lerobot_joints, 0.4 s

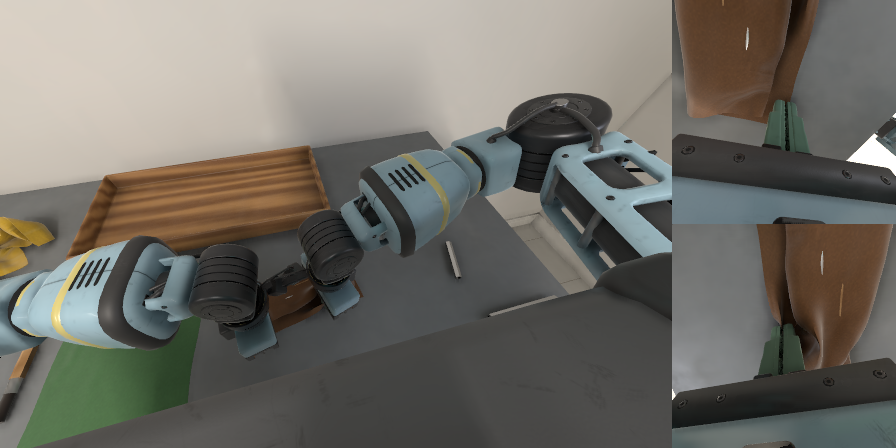R joints 109 22 -108 121 76 -74 -6, 350 -51 13, 4 3 -100, 95 30 5, 2. L joints 90 28 -90 127 69 -93 19, 320 74 13, 0 0 -100, -98 -19 0, 2. Torso joints 451. Base. Head -14 52. Camera 160 -19 499, 60 -15 -78, -25 -97 0
{"right_j1.pos": 109.2, "right_j2.pos": 22.3, "right_j3.pos": -108.2, "right_j4.pos": 121.0, "right_j5.pos": 75.7, "right_j6.pos": -73.6, "right_j7.pos": -6.3, "right_grip.pos": 2, "left_j1.pos": 89.9, "left_j2.pos": 28.0, "left_j3.pos": -90.1, "left_j4.pos": 126.7, "left_j5.pos": 68.8, "left_j6.pos": -93.1, "left_j7.pos": 19.2, "left_grip.pos": 1, "t1.pos": 450.9, "forward.pos": 0.0, "left.pos": 0.0, "turn_left.pos": 0.0, "pan.pos": -14.3, "tilt.pos": 51.6}

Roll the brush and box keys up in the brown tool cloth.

{"right_j1.pos": 109.3, "right_j2.pos": 22.3, "right_j3.pos": -107.9, "right_j4.pos": 120.8, "right_j5.pos": 76.7, "right_j6.pos": -74.1, "right_j7.pos": -6.0, "right_grip.pos": 3, "left_j1.pos": 90.2, "left_j2.pos": 28.1, "left_j3.pos": -89.8, "left_j4.pos": 126.6, "left_j5.pos": 69.5, "left_j6.pos": -93.3, "left_j7.pos": 18.8, "left_grip.pos": 3, "t1.pos": 450.6, "forward.pos": 0.0, "left.pos": 0.0, "turn_left.pos": 0.0, "pan.pos": -14.3, "tilt.pos": 51.6}
